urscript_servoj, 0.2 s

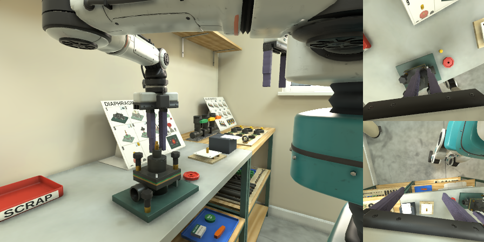R joints 132 65 -97 120 -58 108 -121, 321 -280 1149, 0 0 -100, 0 100 0, 128. L joints 94 31 -95 91 93 -86 -125, 493 132 952, 0 -1 -100, -8 -100 1, 24. Torso joints 386. Base. Camera 11 480 1113, 73 -67 -13, -68 -73 0
servoj([2.3002, 1.1380, -1.6886, 2.1006, -1.0167, 1.8763, -2.1095]) # right
rq_move(0) # right
servoj([1.6345, 0.5396, -1.6582, 1.5897, 1.6273, -1.5090, -2.1768]) # left
rq_move(208) # left
set_torso([0.386])
set_base([0.000, 0.000, 0.0000])

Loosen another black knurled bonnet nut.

servoj([2.2985, 1.1385, -1.6895, 2.1029, -1.0187, 1.8739, -2.1090]) # right
servoj([1.6318, 0.5421, -1.6585, 1.5926, 1.6212, -1.5069, -1.6519]) # left
rq_move(226) # left
set_torso([0.388])
set_base([0.000, 0.000, 0.0001])
